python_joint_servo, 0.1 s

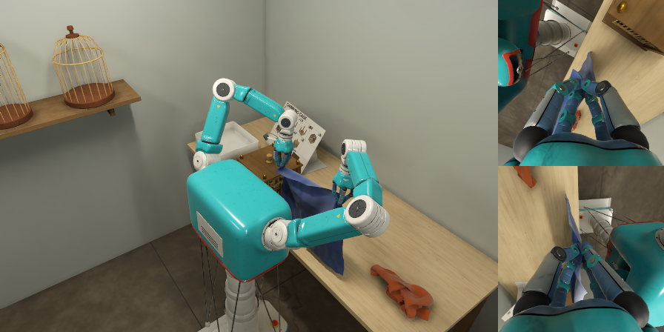R joints 151 82 -115 117 -38 96 102, 285 -269 430, -12 1 -99, -67 74 9, 0, tips 0 -7 125, 8 0 128, 0 4 124, -10 0 126. L joints 154 46 -121 110 -22 71 128, 303 92 377, -14 0 -99, 32 95 -4, 0, tips 0 6 124, 5 0 124, 0 -4 127, -9 0 125. Torso joints 453. Base. Camera -576 -939 1353, 46 67 -59, 81 -58 -2
right.servo_j([2.635, 1.435, -2.000, 2.050, -0.668, 1.672, 1.788])
right.gripper.move(0.000)
right.move_thumb(0.000, -0.007, 0.125)
right.move_index(0.008, 0.000, 0.128)
right.move_middle(0.000, 0.004, 0.124)
right.move_ring(-0.010, 0.000, 0.126)
left.servo_j([2.680, 0.804, -2.113, 1.919, -0.392, 1.239, 2.237])
left.gripper.move(0.000)
left.move_thumb(0.000, 0.006, 0.124)
left.move_index(0.005, 0.000, 0.124)
left.move_middle(0.000, -0.004, 0.127)
left.move_ring(-0.009, 0.000, 0.125)
torso.move(0.453)
base.move(0.000, 0.000, 0.000)

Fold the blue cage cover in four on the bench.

right.servo_j([2.636, 1.432, -1.999, 2.041, -0.666, 1.678, 1.785])
right.move_thumb(0.000, 0.020, 0.105)
right.move_index(-0.035, 0.000, 0.096)
right.move_middle(0.000, -0.028, 0.096)
right.move_ring(0.027, 0.000, 0.096)
left.servo_j([2.671, 0.807, -2.100, 1.909, -0.400, 1.252, 2.245])
left.move_thumb(0.000, -0.018, 0.107)
left.move_index(-0.027, 0.000, 0.096)
left.move_middle(0.000, 0.034, 0.097)
left.move_ring(0.026, 0.000, 0.097)
torso.move(0.450)
